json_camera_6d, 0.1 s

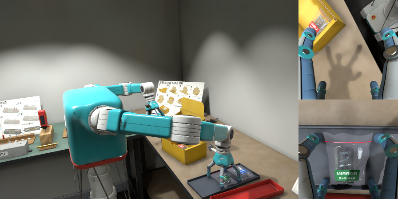R 328 345 1036, 8 96 26, 92 2 -39, 112, tips 0 -62 123, 62 0 123, 0 63 123, -63 0 123. L 40 136 1417, 25 97 -4, -85 19 -49, 126, tips 0 73 123, 73 0 123, 0 -73 123, -73 0 123. Base. Camera 1461, -8 -96 -26
{"right": {"position": [0.328, 0.345, 1.036], "rotation": [0.382, -0.272, 0.883, 0.920, 0.025, -0.390], "gripper": 0.112, "thumb": [0.000, -0.062, 0.123], "index": [0.062, 0.000, 0.123], "middle": [0.000, 0.063, 0.123], "ring": [-0.063, 0.000, 0.123]}, "left": {"position": [0.040, 0.136, 1.417], "rotation": [0.467, -0.157, -0.870, -0.849, 0.194, -0.491], "gripper": 0.126, "thumb": [0.000, 0.073, 0.123], "index": [0.073, 0.000, 0.123], "middle": [0.000, -0.073, 0.123], "ring": [-0.073, 0.000, 0.123]}, "base": [0.000, 0.000, 0.000]}

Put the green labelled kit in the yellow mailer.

{"right": {"position": [0.327, 0.348, 1.036], "rotation": [0.382, -0.267, 0.885, 0.921, 0.030, -0.388], "gripper": 0.111, "thumb": [0.000, -0.062, 0.123], "index": [0.063, 0.000, 0.123], "middle": [0.000, 0.062, 0.123], "ring": [-0.061, 0.000, 0.123]}, "left": {"position": [0.041, 0.136, 1.417], "rotation": [0.467, -0.157, -0.870, -0.849, 0.194, -0.491], "gripper": 0.126, "thumb": [0.000, 0.073, 0.123], "index": [0.073, 0.000, 0.123], "middle": [0.000, -0.073, 0.123], "ring": [-0.073, 0.000, 0.123]}, "base": [0.000, 0.000, 0.000]}
